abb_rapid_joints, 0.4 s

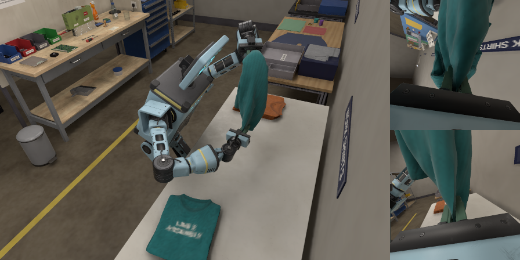R joints 116 59 -93 111 14 31 -106, 500 -94 1133, 14 99 9, 99 -14 1, 6. L joints 148 19 -56 79 100 -72 17, 479 -30 1457, 45 -79 -41, 87 50 -1, 12. Torso joints 406. Base. Camera 762 -1165 2013, -36 68 -64, 90 44 -3
T_ROB_R: MoveAbsJ [115.7,59.3,-92.9,111.4,14.3,30.9,-106.3], vmax, fine, tool0;
T_ROB_R: g_MoveTo 6.3;
T_ROB_L: MoveAbsJ [147.7,19.1,-55.9,79.2,99.5,-71.8,16.7], vmax, fine, tool0;
T_ROB_L: g_MoveTo 11.6;
Set_torso [405.6];
Set_base [0.0,0.0,0.0];

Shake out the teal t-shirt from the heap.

T_ROB_R: MoveAbsJ [116.1,59.6,-92.9,111.4,14.2,31.1,-105.9], vmax, fine, tool0;
T_ROB_R: g_MoveTo 6.6;
T_ROB_L: MoveAbsJ [147.7,19.3,-55.9,79.3,99.3,-71.8,16.9], vmax, fine, tool0;
T_ROB_L: g_MoveTo 6.2;
